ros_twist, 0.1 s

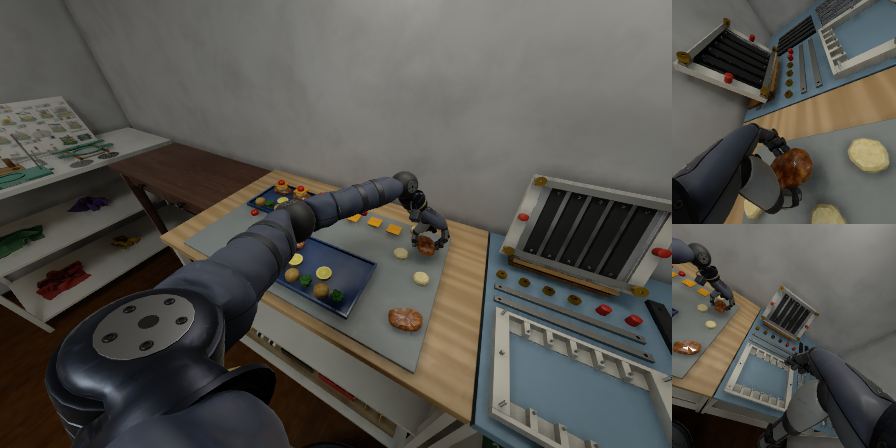R 335 -153 369, 0 0 -100, 100 0 0, 96, tips 15 -12 123, 21 106 124, 4 106 125, -13 107 122, -28 104 102. L 690 177 57, 0 0 -100, -59 81 0, 51, tips 15 -13 125, 24 -78 125, 7 -78 125, -10 -40 61, -21 -40 55. Base. Camera 116 55 560, 58 50 -63, 65 -76 0

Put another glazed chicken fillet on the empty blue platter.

right_twist: {linear: {x: 0.000, y: 0.000, z: 0.000}, angular: {x: 0.00, y: 0.00, z: 0.00}}
right_gripper: {position: 0.096}
right_thumb: {thumb_x: 0.000, thumb_y: 0.000, thumb_z: 0.000}
right_index: {index_x: 0.000, index_y: 0.000, index_z: 0.000}
right_middle: {middle_x: 0.000, middle_y: 0.000, middle_z: 0.000}
right_ring: {ring_x: 0.000, ring_y: 0.000, ring_z: 0.000}
right_little: {little_x: 0.000, little_y: 0.000, little_z: 0.000}
left_twist: {linear: {x: -0.124, y: 0.136, z: 0.042}, angular: {x: 0.02, y: -0.03, z: 0.65}}
left_gripper: {position: 0.036}
left_thumb: {thumb_x: 0.000, thumb_y: 0.000, thumb_z: 0.000}
left_index: {index_x: 0.000, index_y: 0.000, index_z: 0.000}
left_middle: {middle_x: 0.000, middle_y: 0.000, middle_z: 0.000}
left_ring: {ring_x: 0.000, ring_y: 0.000, ring_z: 0.000}
left_little: {little_x: 0.000, little_y: 0.000, little_z: 0.000}
cmd_vel: {linear: {x: 0.000, y: 0.000}, angular: {z: 0.00}}
